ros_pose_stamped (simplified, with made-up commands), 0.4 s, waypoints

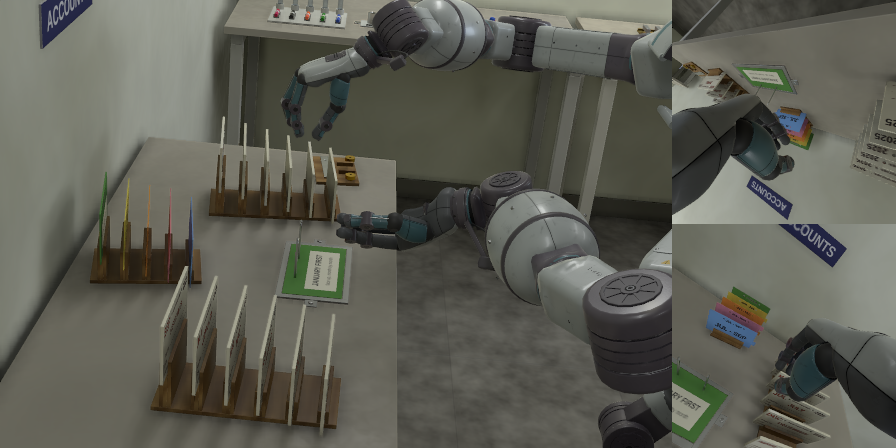R 791 -219 219, 18 2 -98, 98 7 18, 15, tips 21 40 154, 34 75 155, 9 75 155. L 696 139 193, 97 22 10, -23 72 65, 22, tips 21 -37 153, 30 -79 154, 6 -79 154. Base. Camera 709 1671 907, 1 -91 -42, -100 -5 8
right_pose: {position: {x: 0.7911, y: -0.2195, z: 0.2189}, orientation: {x: 0.677, y: 0.730, z: 0.071, w: 0.060}}
right_gripper: {position: 0.0146}
right_thumb: {thumb_x: 0.0213, thumb_y: 0.0402, thumb_z: 0.1537}
right_index: {index_x: 0.0337, index_y: 0.0748, index_z: 0.1548}
right_middle: {middle_x: 0.0088, middle_y: 0.0755, middle_z: 0.1545}
left_pose: {position: {x: 0.6958, y: 0.1389, z: 0.1926}, orientation: {x: 0.164, y: 0.651, z: 0.336, w: 0.660}}
left_gripper: {position: 0.0217}
left_thumb: {thumb_x: 0.0214, thumb_y: -0.0372, thumb_z: 0.1532}
left_index: {index_x: 0.0297, index_y: -0.0791, index_z: 0.1542}
left_middle: {middle_x: 0.0060, middle_y: -0.0794, middle_z: 0.1543}
base: {forward: 0.0000, left: 0.0000, turn_left: 0.000}

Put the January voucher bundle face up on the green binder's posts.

right_pose: {position: {x: 0.8180, y: -0.0689, z: 0.2158}, orientation: {x: 0.684, y: 0.723, z: 0.072, w: 0.063}}
right_gripper: {position: 0.0144}
right_thumb: {thumb_x: 0.0214, thumb_y: 0.0402, thumb_z: 0.1537}
right_index: {index_x: 0.0337, index_y: 0.0750, index_z: 0.1549}
right_middle: {middle_x: 0.0087, middle_y: 0.0753, middle_z: 0.1549}
left_pose: {position: {x: 0.6955, y: 0.0752, z: 0.1709}, orientation: {x: 0.303, y: 0.495, z: 0.406, w: 0.706}}
left_gripper: {position: 0.0218}
left_thumb: {thumb_x: 0.0215, thumb_y: -0.0369, thumb_z: 0.1532}
left_index: {index_x: 0.0297, index_y: -0.0792, index_z: 0.1542}
left_middle: {middle_x: 0.0061, middle_y: -0.0796, middle_z: 0.1544}
base: {forward: 0.0000, left: 0.0001, turn_left: 0.000}
